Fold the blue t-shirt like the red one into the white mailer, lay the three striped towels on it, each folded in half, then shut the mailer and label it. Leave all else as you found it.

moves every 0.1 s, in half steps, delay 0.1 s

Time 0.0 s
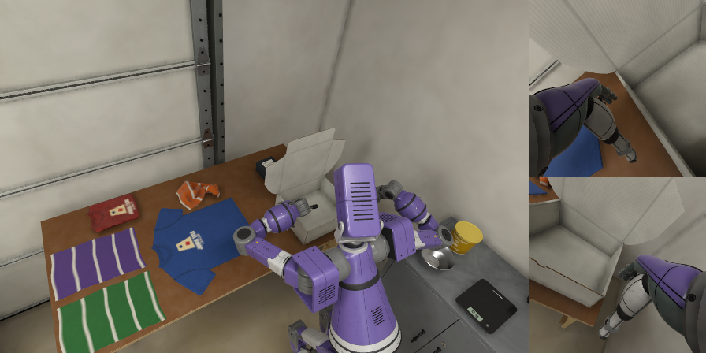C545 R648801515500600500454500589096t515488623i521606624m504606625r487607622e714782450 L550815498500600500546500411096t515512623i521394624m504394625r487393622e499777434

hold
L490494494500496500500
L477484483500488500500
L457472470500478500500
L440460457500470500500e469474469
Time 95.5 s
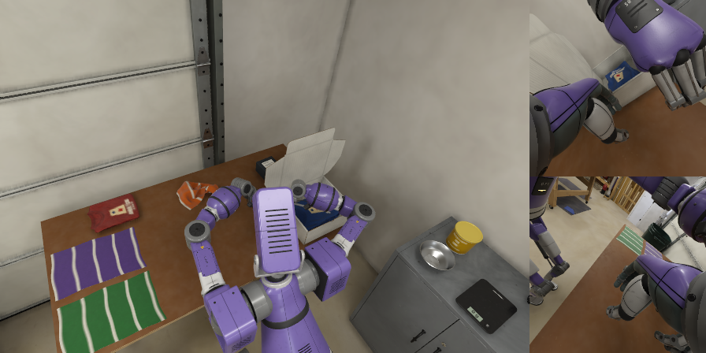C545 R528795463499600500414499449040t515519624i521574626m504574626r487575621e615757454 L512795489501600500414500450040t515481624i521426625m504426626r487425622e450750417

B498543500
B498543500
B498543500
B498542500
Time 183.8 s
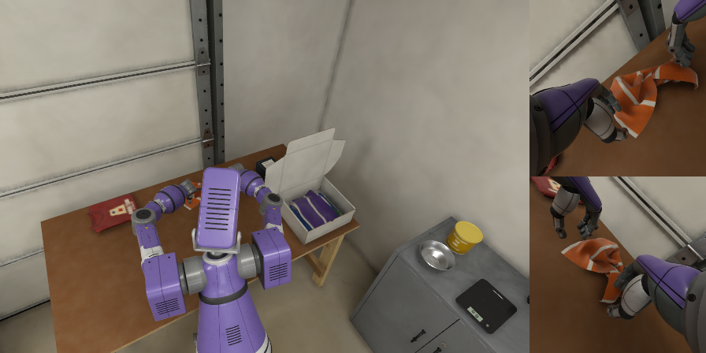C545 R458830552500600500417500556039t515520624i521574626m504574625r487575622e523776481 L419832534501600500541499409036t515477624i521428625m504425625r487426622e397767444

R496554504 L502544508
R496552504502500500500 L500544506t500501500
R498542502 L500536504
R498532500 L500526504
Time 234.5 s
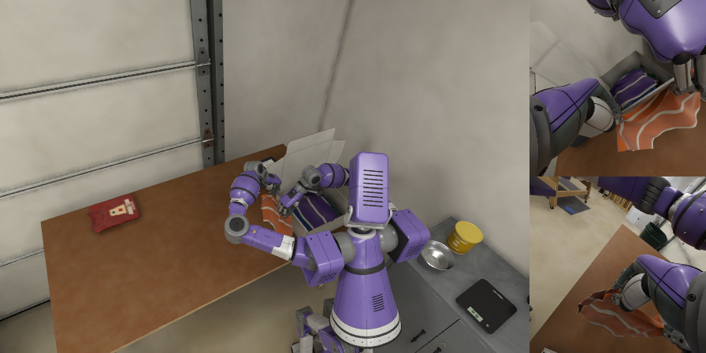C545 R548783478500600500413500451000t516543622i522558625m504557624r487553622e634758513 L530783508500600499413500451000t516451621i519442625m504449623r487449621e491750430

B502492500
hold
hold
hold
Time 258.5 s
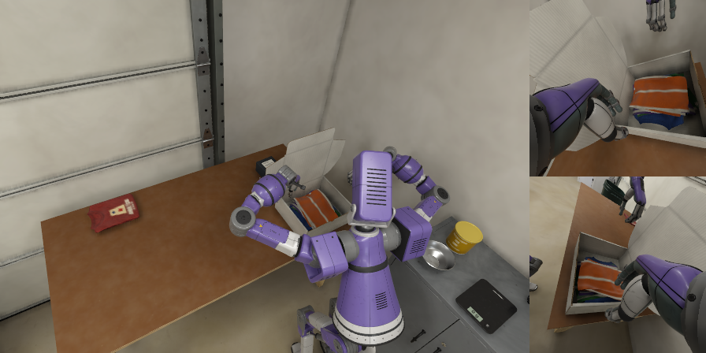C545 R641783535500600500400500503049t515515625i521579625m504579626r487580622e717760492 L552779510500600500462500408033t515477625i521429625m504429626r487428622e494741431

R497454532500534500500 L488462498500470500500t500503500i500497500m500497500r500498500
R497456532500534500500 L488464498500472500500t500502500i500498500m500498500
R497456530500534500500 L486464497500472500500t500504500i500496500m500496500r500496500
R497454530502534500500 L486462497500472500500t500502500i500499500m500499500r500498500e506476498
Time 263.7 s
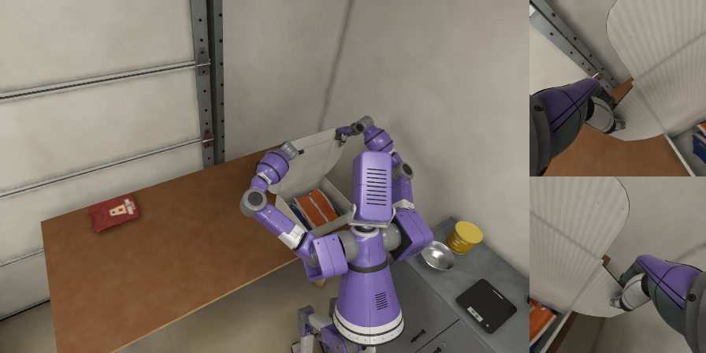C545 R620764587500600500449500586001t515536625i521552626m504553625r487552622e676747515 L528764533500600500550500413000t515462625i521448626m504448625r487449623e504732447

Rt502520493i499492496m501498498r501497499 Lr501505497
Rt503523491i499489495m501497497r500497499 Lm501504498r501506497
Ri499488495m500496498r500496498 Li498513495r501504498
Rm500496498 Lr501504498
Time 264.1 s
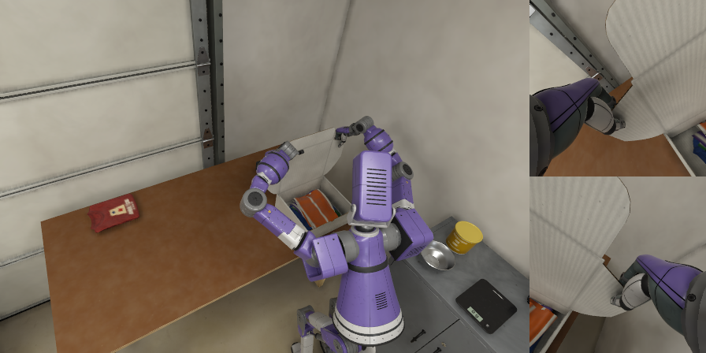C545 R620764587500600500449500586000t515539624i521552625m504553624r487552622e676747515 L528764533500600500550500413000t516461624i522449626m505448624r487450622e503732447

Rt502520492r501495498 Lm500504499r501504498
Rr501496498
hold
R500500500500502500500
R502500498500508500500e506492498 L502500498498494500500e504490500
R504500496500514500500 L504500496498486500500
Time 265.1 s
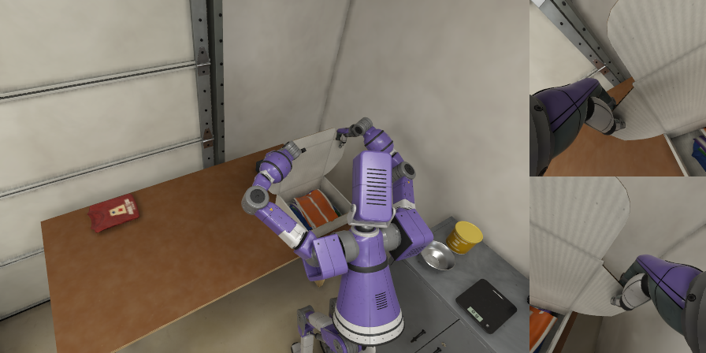C545 R621764585500600500467500594000t514539624i520551625m504553624r487553622e679746514 L529764531500600500565500424000t515462624i522450626m504449625r486449623e506729449

R502500488500530500500 L512500493500470500500i498511496m500503499r502506497
R500500488500530500500 L512500493500470500500
R499500486500528500500 L512500494500470500500
R497500484500528500500 L514500495500470500500e523484521
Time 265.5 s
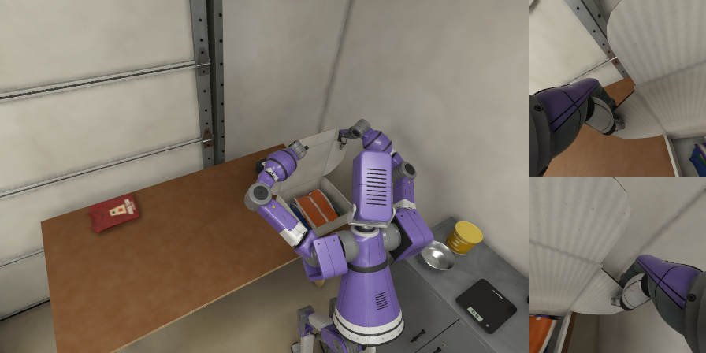C545 R622764582500600500487500599000t513539624i520551625m504554625r487555623e679745514 L531764529500600500580500439000t514462624i520450625m504448625r487447623e509728452

R497500484500530500500t505521492i500490496m500496498r502492497 L516500495500470500500
R495500484500530500500 L518500495500470500500
R495500482498528500500 L518500495500472498500t505479492i500509496
R493500482498528500500 L518500495500472498500e527482519
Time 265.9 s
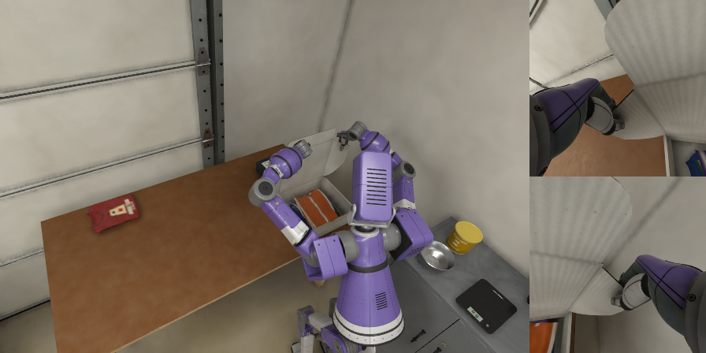C545 R622764579500600500508500600000t514539624i521551626m504554625r488555623e677745514 L534764528500600500590500457000t514462624i521450626m504448625r487448623e513725456

R491500482500530500500e484488501 L520500497500470500500e531474517
R491500484500530500500 L520500497500470500500e533476519
R491500484500528500500 L518500499500470500500i498511495e531478517
R491500484498528500500 L516502499500470500500e533476515
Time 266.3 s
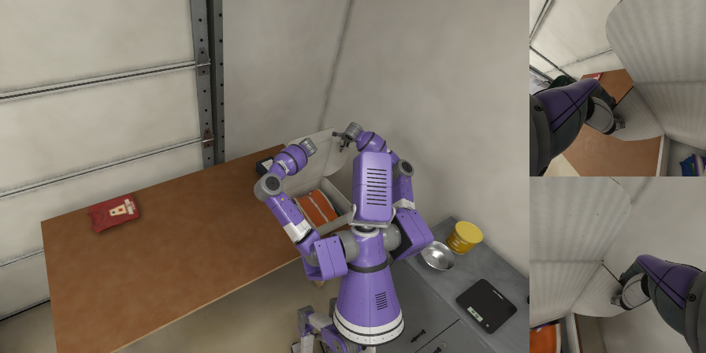C545 R621764576500600501529499596000t515540624i521552626m504554624r488553622e674743515 L537764527500600500597500477000t515461624i522449626m504448625r487449622e519721459

R491500484498528500500 L518502501500472500500e537474516
R491502486500528500500e476490501 L518500499500472498500e535478513
R491502488500524500500e482484499 L514500501500476498500e529486513
R492500492500518500500e484484499 L510502500500482500500
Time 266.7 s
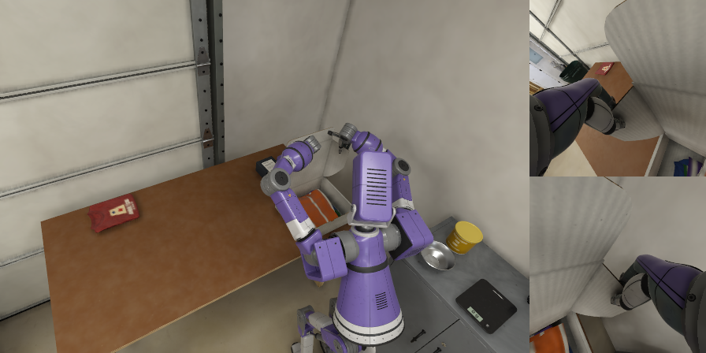C545 R620764573500600501547499588000t515540624i521552626m504553624r488553622e670741515 L540764526500600500600500496000t515461624i521449626m504448625r487449622e525716462

R494500494 L506500502500490500500
L504502502
hold
hold
R494502498498498502500t502515495i499490496m500497499r500496498 L504502500t503485495i499509497m500502499r501504498
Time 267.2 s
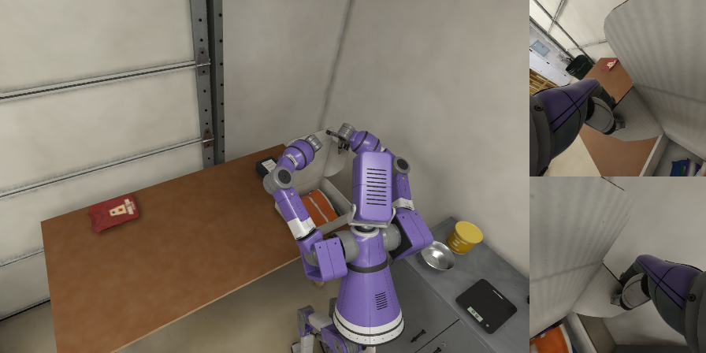C545 R620764572500600501550499586000t515540624i522552626m504553624r488553622e669740515 L541764526500600500600500500000t515461624i521449626m504448625r487449622e527716463

R492502494498496502500t501505499i500497499m500499500r500499499e502490498 L508502500500502498500t501495498i500503499m500501499r500502499
R492502492498494500500t500499500i500501500m500501500r500501500e506490496 L510502500500506498500t500501500i500499500m500499500r500499500
R492502490498492500500i500499500e508490496 L510502500500508500500i500501499m500501500
R492502490498488500500i500499500r500501500e508496498 L512502500500510500500t500501500i500501499m500499500
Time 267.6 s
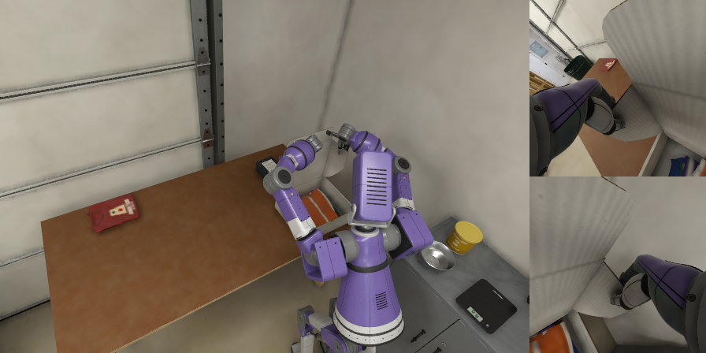C545 R619764571500600500548500588001t515539625i522556627m504555625r488554622e670738514 L542764526500600500600500497001t515462624i521446626m504447626r487448622e527716462

R492502490498486500500e510500498 L514500501500512500500i500501499
R493504488498486500500t500497500i499500498m500502499r500503500e510500498 L514502499500514498500t500504500i500499499m500496499r500496500
R493502486500484500500t500498500i499502499 L514500499500516498500t500503500i500498499m500495500r500495500
R493500486500480500500t500492500i499507497m500509500r500509500 L514500499500518500500t500508500i499492498m500489499r500492499
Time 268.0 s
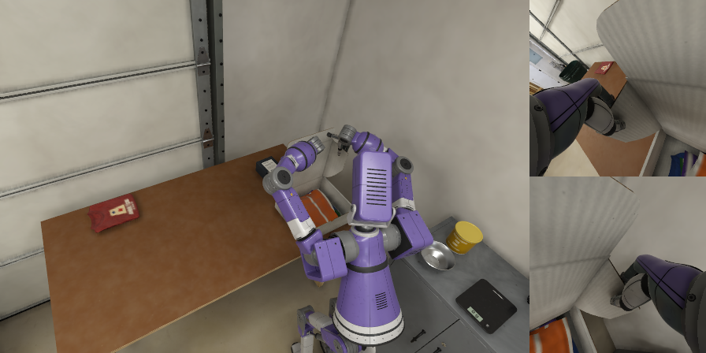C545 R618764569500600500539500592006t515537624i522560627m504557624r488556622e673738514 L545764526500600500599500489008t515465624i521441626m504443625r487445622e526716462

R493500486498480502500t500497500i499500497m500505501r500503500 L516500499500520500500t500503500i500498498m500496500r500494500
R495500486498480502500t500493500i499503496m501509500r500507500 L516500497500520500500t500507500i500495497m500494500r500491500
R493500484500478500500t500496500i500499496m501506500 L516498497500520498500i500499498r500494500
R493498484500476500500t500491500i500503497m500509500r500509500 L516498497500522498500t500509500i500495498m500492500r500490500
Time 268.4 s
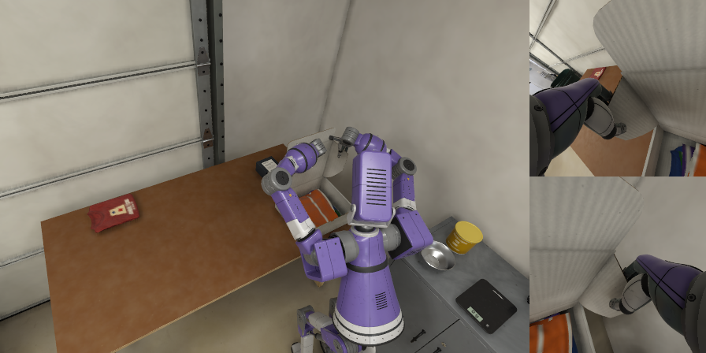C545 R617765566500600500527500596022t515531624i520570624m504566625r488563622e677739513 L547765525500600499597500476024t515471624i521430625m504436625r487436622e524715460

R493498484498476500500t500494500i500499498m500503501r500505500 L516498497500524500500t500505500i500499499m500495500r500495500
R495498486498476500500t500491500i500503499m500506501r500509500 L514498497500524500500t500509500i500496499m500492500r500492500
R495500486500476500500i501499499m500503500r500505500 L514498497500524498500t500505500i501500500m500496500r500496500
R495498486500476502500t500490500i501504500m500509500r500510500 L514500495500522498500t500509500i501496500m500492500r500491500
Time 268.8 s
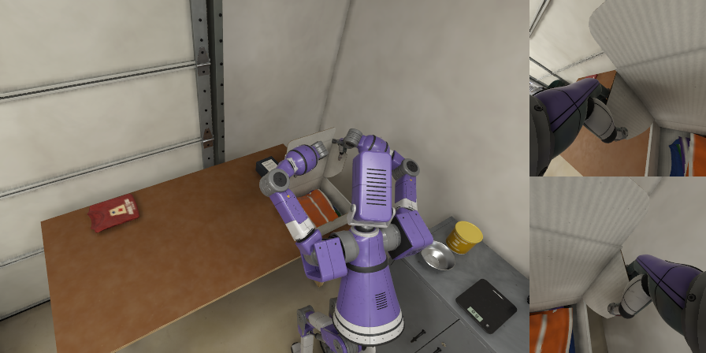C545 R617765564501600499512500599038t515522624i520577623m504573626r488572622e681740513 L550764524500600499592500461040t515480624i520421624m504428625r487428622e522715458

R497498484500476502500t500496500i501499501m500503500r500504500 L514500495502522500500t500504500i501500500m500496500r500496500e491494488
R497498486500476500500t500493500i501503501m500507500r500508500 L514498497500522500500t500508500i501496500m500492500r500491500
R497498486500476500500t500497500i502499501m500502500r500503500 L514498497500524500500t500503500i502501500m500497500r500497500
R494500488500478500500t500492500i502504501m500508500r500508500 L512500496500522498500t500507500i502496500m500493500r500492500
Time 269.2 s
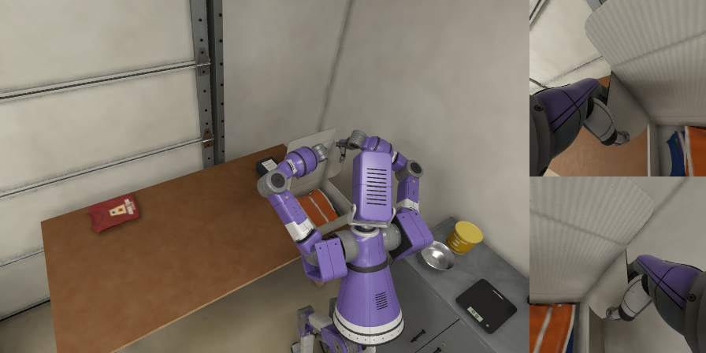C545 R617764561500600499497501600051t515515624i520582624m504580625r488580622e685741512 L552764523500600499585500448054t515487624i520416624m504420625r487420622e520715456

R494498488500478500500t500497500i502501501m500502500r500502500 L510500496500520500500t500502500i502500501m500497500r500498500
R496498488500480500500t500493500i502505501m500506500r500506500 L510498496500520500500t500505500i502495501m500494500r500494500
R496498490500480500500i502504500 L510498496500520500500
R494498492500482500500 L508500498500518500500
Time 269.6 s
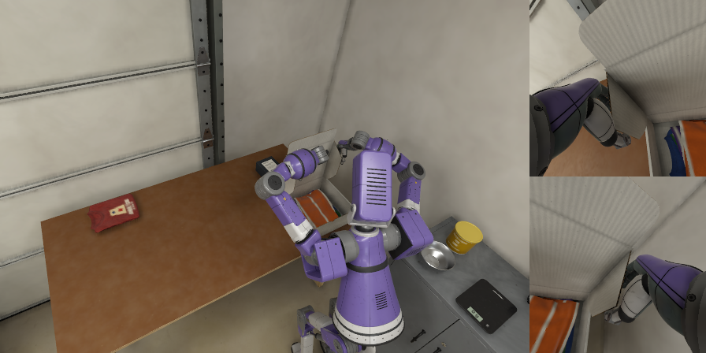C545 R617764559500600499485501599063t515509624i521587625m504585625r488585622e688742511 L554764522501600500578499438063t515491624i521412625m504415625r487414622e518716454

R494498496500484500500 L504500500500516500500
R496498496500486498500 L504500500500512500500
R496498498502486498500i501499501 L504498500500510502500i501501501
Ri501498501 L504498500500508502500i501502501
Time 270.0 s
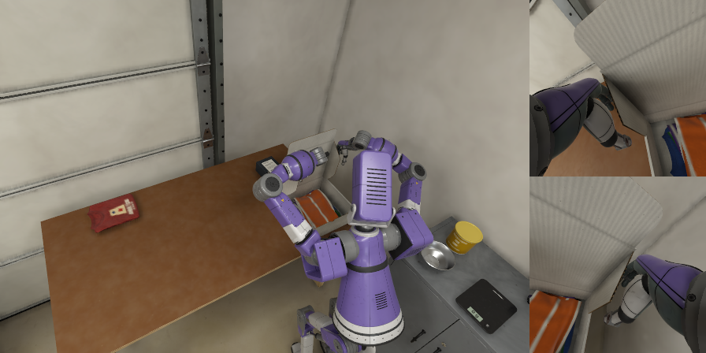C545 R617764559500600499477501597065t515507624i521589625m504586625r488586622e689743510 L554764522501600500573499432065t515492624i521411625m504414625r487413622e516716453

R494498496502492500500 L504498500500508502500
R494500496i501497500 Li501503500
hold
Ri501497500
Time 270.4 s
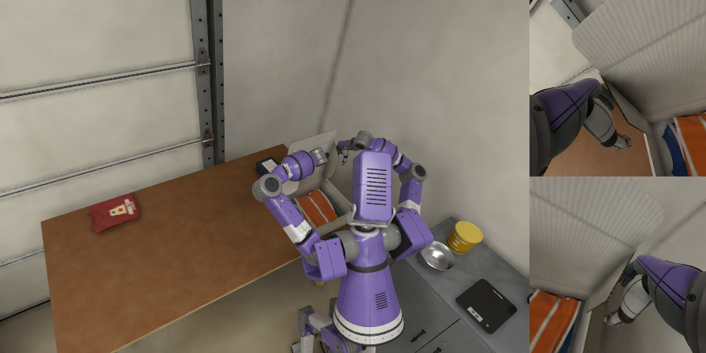C545 R617765559500600499475501597064t515507624i521586625m504586625r488586622e689743510 L554764522500600500572500430064t515492624i521414626m504414625r487413622e516717453

hold
R496498498 L502500502
R496498500 L502500504
R494498502 L502498506 B498499501
R494498504 L502498508 B496499501
R494498504500498498500 L500498510 B495498502
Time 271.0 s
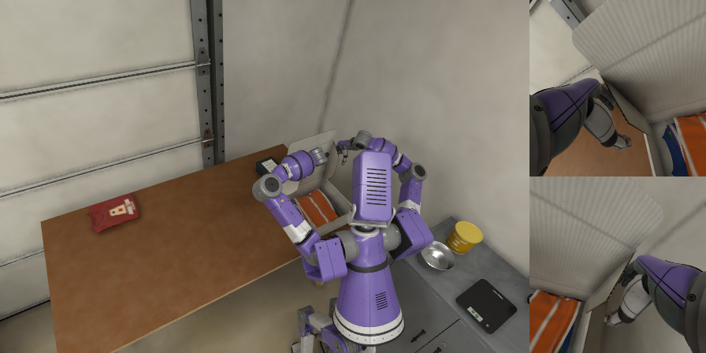C545 R617765559500600499475501597064t515507624i521586625m504586625r488586622e689743510 L554764522500600500572500430064t515492624i521414626m504414625r487413622e516717453

R494498506 L500498512500504500500i501501499 B494498502
R492500510i501500500 L497500516 B493497503
R491500514502498500500 L497500520 B491497503
R491498514 L497498520500504502500 B490497504
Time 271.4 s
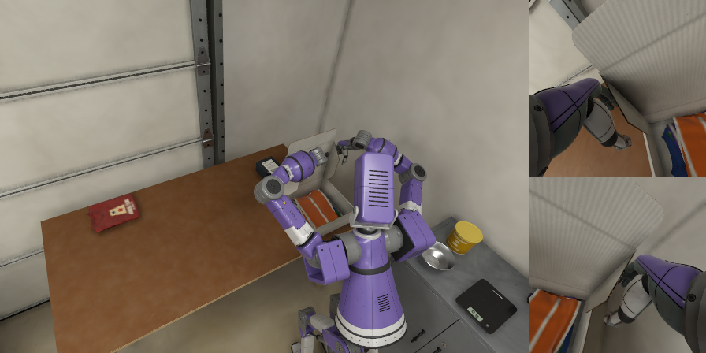C545 R617765559500600499475501597064t515507624i521586625m504586625r488586622e688743509 L554765522501600499572499431063t515492624i521415625m504414625r487413622e518718450

R491498516502498500500i502500500e488492504 L497498522i501499500e508498506 B489497504
R489498518 L495498526i501499501e510498508 B488496505
R489498520502500498500 L495498528500506500500e508500508 B488495505
R489498522 L495498530 B487495505
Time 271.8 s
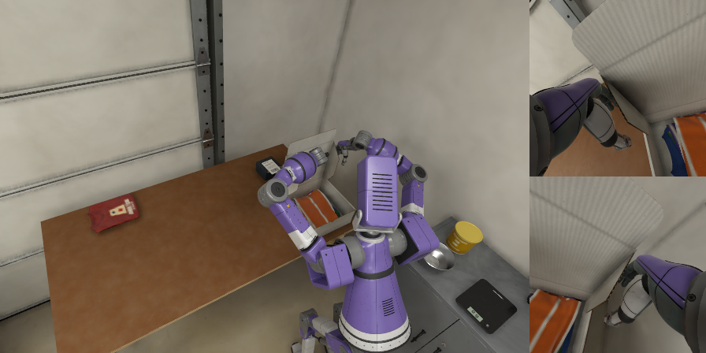C545 R617765559500600499475501597064t515507624i521586625m504586625r488586622e688742506 L554764522501600499572499431064t515492624i521413625m504414625r487413622e522718447

R489498524 L493498530 B486495505
R489498524500498500500 L493500532502504502500 B484495506
R489496524500500500500i501499500 L493498532502506502500 B484494507
R489498526502500500500 L493498534i501501500 B484494507
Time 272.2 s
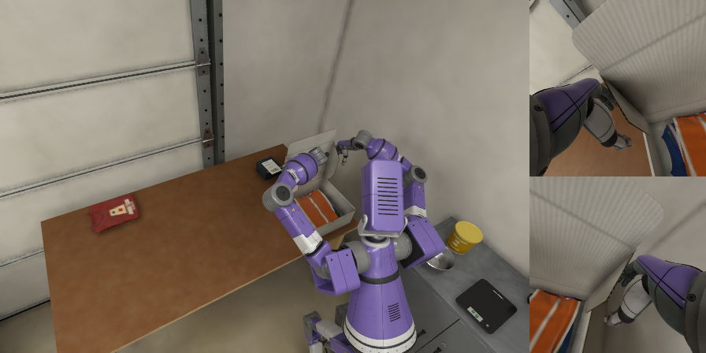C545 R617764559500600498475502597064t515507624i522586625m504586625r488586622e686742503 L554764522501600499572499430064t515492624i521413625m504414625r487413622e527719443

R489498526502500500500 L493498536500506502500 B484494506
R487500527i500500501 L492500538 B484494506
R487498525502500498500 L493498536 B483494506
R487498525 L493498536502506500500 B483494507
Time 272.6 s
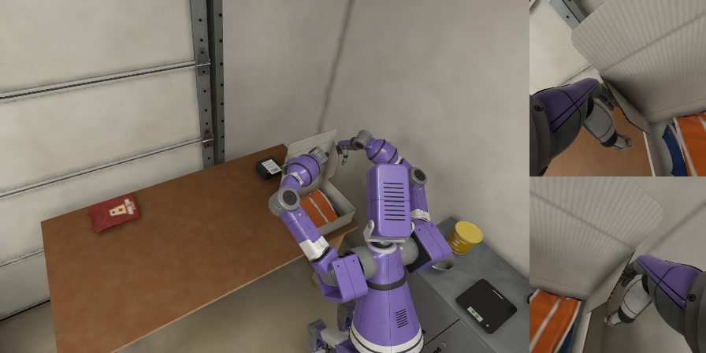C545 R617765559500600498475502597065t515507624i521587626m504586625r488586622e684741500 L554765522501600499572499431064t515492624i521414625m504414625r487413622e534721439

R489498526502500500500i501499500 L493498534 B483494506
R487498525 L491498534 B484495506
R489498526 L493498534500504502500 B485495506
R487498525502500498500 L493500536500506502500e521502519 B485495506
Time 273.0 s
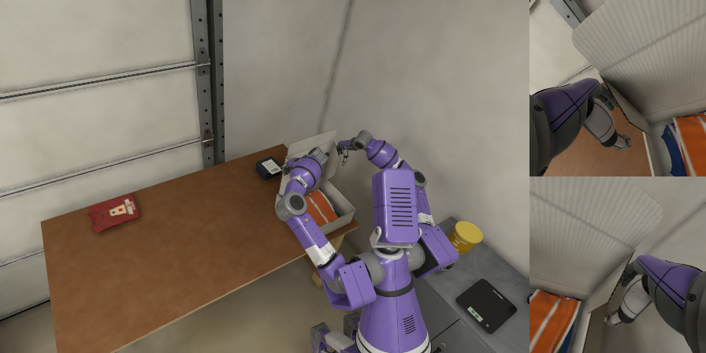C545 R617765559500600498475501597064t515507624i521586626m504586625r488586622e682741496 L554764522501600499572499431064t515492624i521414625m504414625r487413622e540723436

R487498523 L493498532 B485494506
R489498520i501499499 L495496530 B486495506
R491498520502498500500 L497498528502504502500 B487495505
R489498520 L495500528500506502500 B488496504
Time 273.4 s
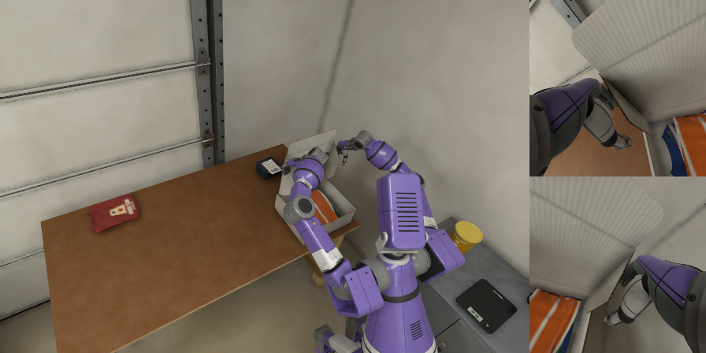C545 R617765559500600499474501597064t515507624i521586625m504586625r488586622e679741492 L554764522501600500572499431064t515492624i521414625m504414625r487413622e547724433

R489498518502500500500 L495500524 B489496504
R491496514 L497498522 B490497504
R491498514 L497498520502504500500 B491497504
R492498512i501500501 L499498516 B493497503
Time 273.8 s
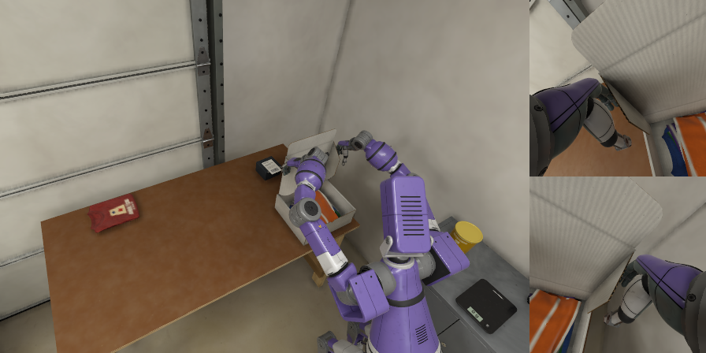C545 R617765559500600499475501597064t515507624i521586625m504586625r488586622e677740488 L554764522501600499572499430064t515492624i521414625m504414625r487413622e552725432

R490498510 L497500514 B494498502
R492498508 L500500512 B495498502
R494498504502498498500 L502498510500504502500 B496499502
hold
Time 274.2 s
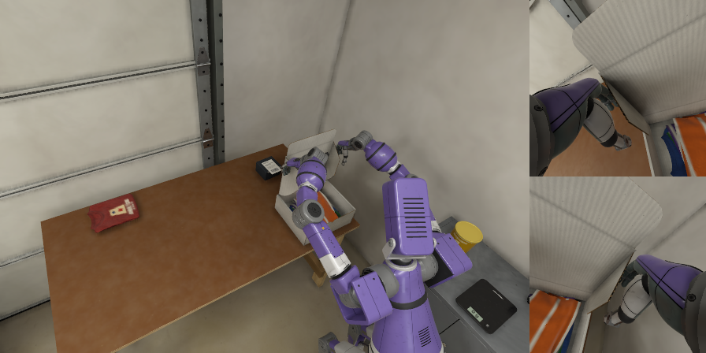C545 R617765559500600499474501597064t515507624i521586626m504586625r488586622e675740487 L554764521501600499572499431064t515492624i521414625m504414625r487413622e555726431

hold
R494498498500498500500
R494498498
hold
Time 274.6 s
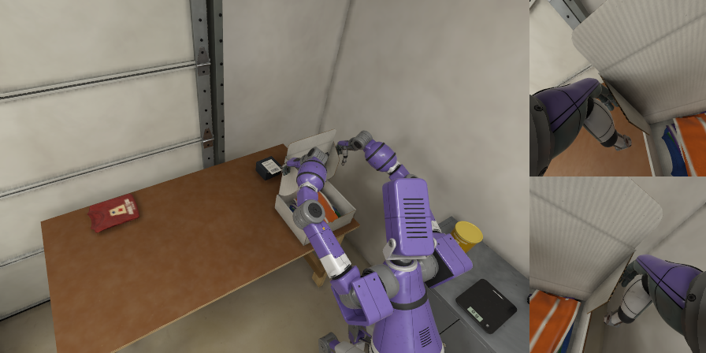C545 R616765559500600499475501597064t515507624i521586626m504586625r488586622e674740487 L554765522501600499572499430064t515492624i521414625m504414625r487413622e555726431

hold
L502498502
Ri502499500
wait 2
R498500492504496500500 L508500494502502502500i502500500
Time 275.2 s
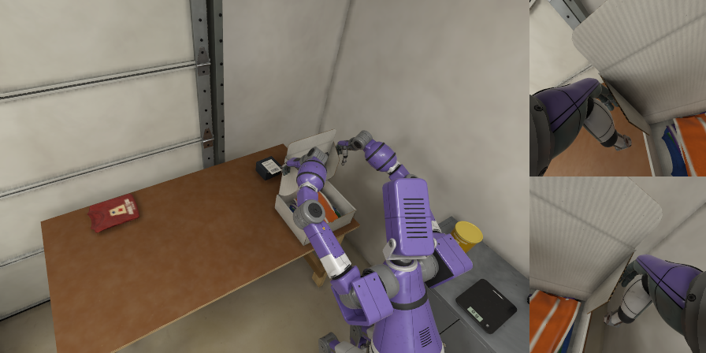C545 R617765559500600499475501597064t515507624i521586625m504586625r488586622e674740487 L554764522501600499572499430064t515492624i521414625m504414625r487413622e555726431

R505504484508496502500i501500500 L513504487506502504500
R511508472512496504500 L517508477510502506500
R515512467512496506500 L521512469512502508500i501501500
R516516463514496509500 L523516465514502509500
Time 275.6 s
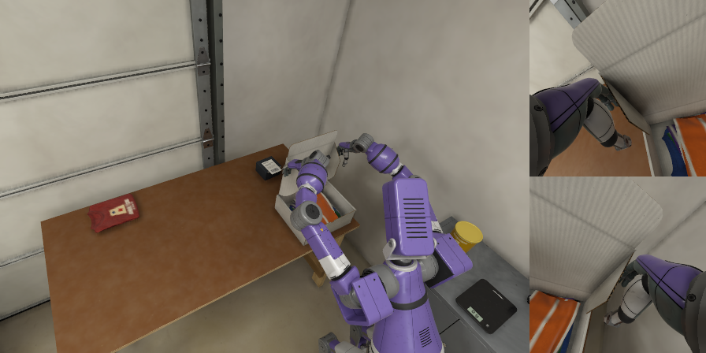C545 R618766556498600504475495597064t515507624i522586625m504586625r488586622e686743488 L555766518498600504572505431064t515492624i522413625m504414625r487413622e550725426

R516516463514498509500 L525518465514504509500
R516518463514498507500 L523518467514504509500
R515520465514498507500 L523520467512502508500e481492475
R513522467514496507500i500499500 L523522469512502508500
